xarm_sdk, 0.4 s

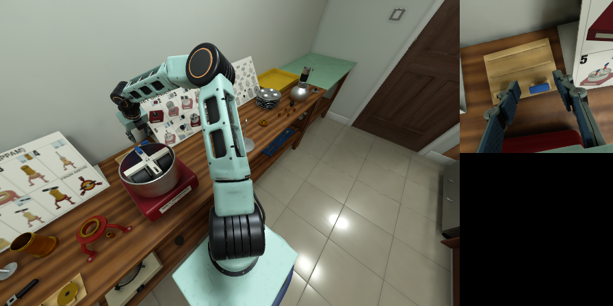R 690 -31 157, 42 2 -91, 5 -100 0, 58. Base. Camera -26 78 673, 45 -48 -75, -73 -68 0
arm.set_servo_cartesian([690.2, -31.4, 156.6, -180.0, -25.0, 3.1])
arm.set_gripper_position(356)
base.move(0.0, 0.0, 0.0)

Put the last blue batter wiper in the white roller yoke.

arm.set_servo_cartesian([690.9, -31.1, 123.0, -179.9, -25.1, 2.6])
